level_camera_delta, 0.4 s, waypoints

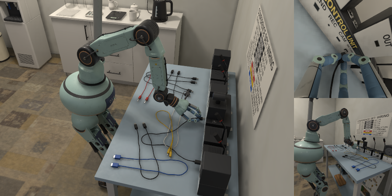R 286 977 1058, 85 49 -22, 0 -41 -91, 8, tips 0 -13 145, 6 2 142, -12 10 146. Base. Camera 1027, 0 62 78, 100 0 0

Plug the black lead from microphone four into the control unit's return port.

R510500498500500500492t499513493i501500500m511485491 B500500500
